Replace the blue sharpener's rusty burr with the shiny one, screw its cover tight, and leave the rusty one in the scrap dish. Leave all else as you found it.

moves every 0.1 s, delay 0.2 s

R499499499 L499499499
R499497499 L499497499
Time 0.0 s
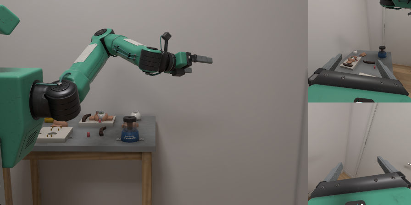C513 R545549602584516552553460425110e450532651 L376588672588507547542534416110e282660619

R499492499e498495501 L499493499e500493500
R499486499e499488501 L499486499e500487499
R499480498e498482501 L499480498e500481499
R499475498e497479501 L499475498e501478503
R499472499e496478501 L499472499e502476506
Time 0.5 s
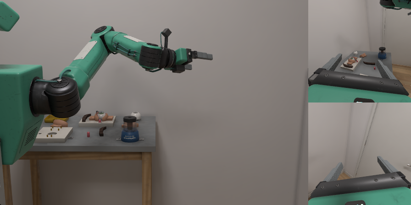C513 R545545602584516552553460425110e450529651 L376583672588507547542534416110e283657619

R499475499e497479501 L499475500e501477503
R499478499e498480501 L499479499e499479500
R499478499e498481501 L499479499e499480499
R498478499e498481501 L499478499e500479500
R498478499e498480501 L499478499e500479500
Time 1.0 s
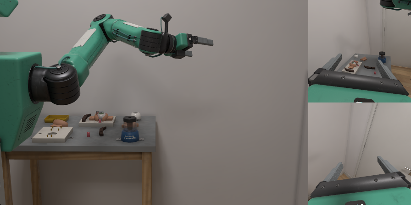C513 R545531602584516552553460425110e449515651 L376570672588507547542534416110e283643621

R499479499e499481501 L499480499e499480498
R499478498e499481501 L499479499e499479499
R499479498e499481501 L499479499e499479499
R499478499e498480501 L499479499e499479500
R499478499e498481501 L499479499e499479500
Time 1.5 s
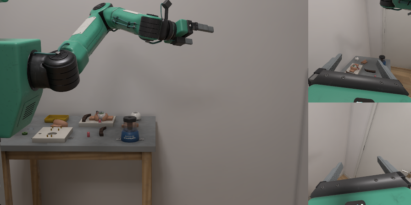C513 R545520601584516552553460425110e449504651 L376558672588507546542534416110e283632621

R499478499e498481501 L499478499e500479500
R499480499e499481501 L499480498e499480498
R499484498e500483502 L499484498e497482494
R498490498e500490502 L499491499e498488495
Re498497501
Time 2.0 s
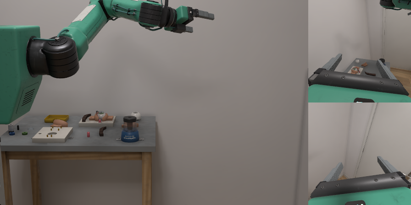C513 R545510602584516552553460425110e450493651 L376548672588507547542534416110e283621619

hold
L499498499
R499498499
hold
B499499497
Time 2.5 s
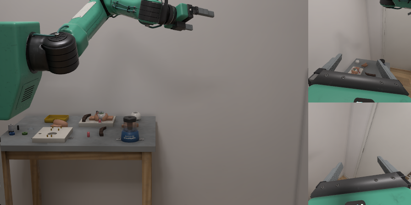C513 R545509602584516552553460425110e450492651 L376548672588507547542534416110e283620619

B497497486
B493493470
B489490454
B486487442
B484486434
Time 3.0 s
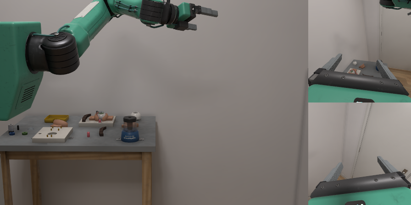C513 R550509584588516545547460421110e460492641 L388548668592507539535533412110e291620622

B483485431
B483486434
L498499500 B486487441
B489490452
B492493467
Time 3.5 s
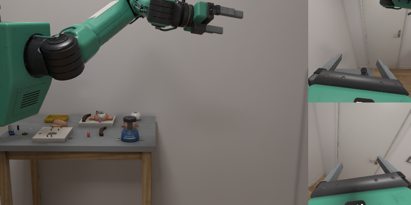C513 R560509528596516523527460412110e485492606 L423547648598507516513534407110e317620628

B496497484
hold
hold
hold
hold
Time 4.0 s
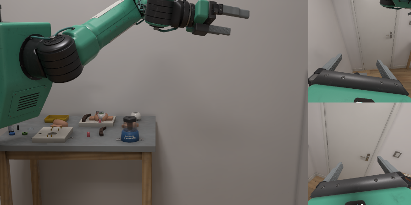C513 R560509514597516517522460411110e490492596 L430548642599507510507534406110e323620628

hold
hold
hold
hold
hold
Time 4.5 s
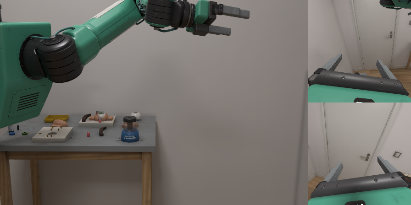C513 R560509514597516517522460411110e490492596 L430547642599507510507534406110e323620628

hold
Re506516504
Re515534506
Re520545505
Re520546503
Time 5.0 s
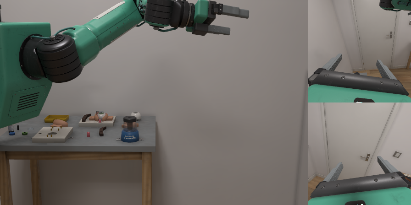C513 R560509514597516516522460411110e493498597 L430547642599507510507534406110e323620628

R499500499e520546498
Re519546495
Re517546494
R498499499e516545490
Re516543487
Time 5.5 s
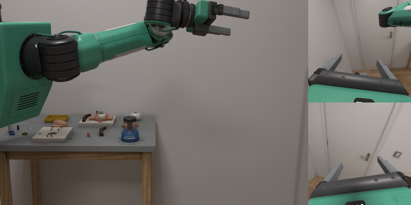C513 R560509514597516516521460411110e504522595 L430548642599507510507534406110e323620628

Re515542485
Re516551480
R497499499500500500500e520565473
Re515552472
Re509537478
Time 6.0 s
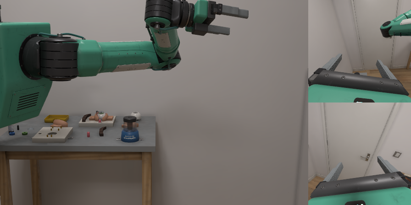C513 R559509514597516516521460411110e510537590 L429548642599507510507534406110e323620628

Re508537476
R497498499e507535474
Re506534472
Re505531472
Re504530471
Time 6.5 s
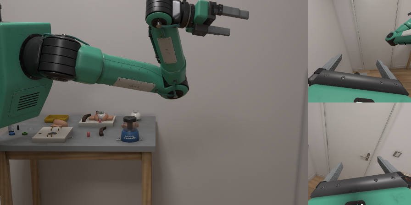C513 R560509514597516516521460411110e518563572 L430547642599507510507534406110e323620628

R498499499e503529469
Re501527468
R498499499500500500500e500525467
Re500524466
R499499499e499522465
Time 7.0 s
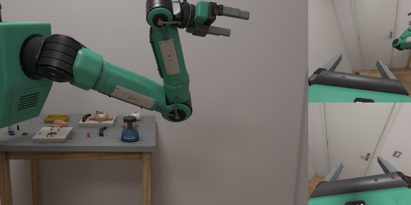C513 R560509514597516516521460411110e520577555 L430547642599507510507534406110e323620628

R499499499e498520465
Re496518464
Re496516464
R498499498e495514463
R498499499500500500500e494513463
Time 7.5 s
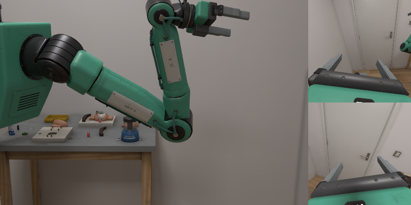C513 R560509514597516516521460411110e519587536 L430547642599507510507534406110e323620628

R498499499e493510463
Re493509463
R498501504500499501489e493508470 L498501500499499501460
R497507519502496502500e492509489 L496505503497496504460
R496512535503493503500 L495511505494494508460
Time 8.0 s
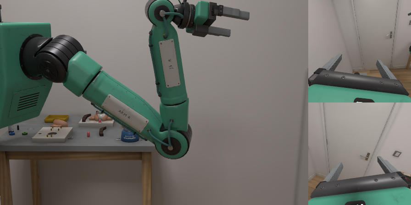C513 R560509514597516517522460411110e517592519 L430548642599507510507533406108e323620628

R496517547504490505500 L494515507492492511478
R495520553504488506500e490514522 L493517508491490512500
R495521554504488506500e488516522 L491518508491490513500
R494520554504488506500e487516523 L491519507490490513500
R494520554505488506500e486515524 L490520508490490513500
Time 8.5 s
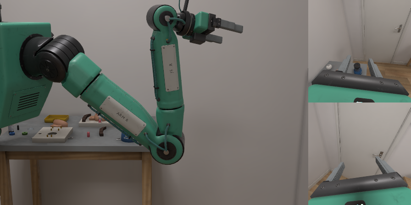C513 R559519539591523535541469414099e511599525 L427556646593528522517522404054e327619630

R494520555504488506500e484515524 L490522509491490513500
R494520554504488506500e483515524 L489523509491490513500
R493520554504488506500e482514524 L489523509490490513500e502494509
R491521553503487506500e481514522 L488524509490490513500e492488519
R489521553501487505500e481512520 L488525510491490513500e483482527
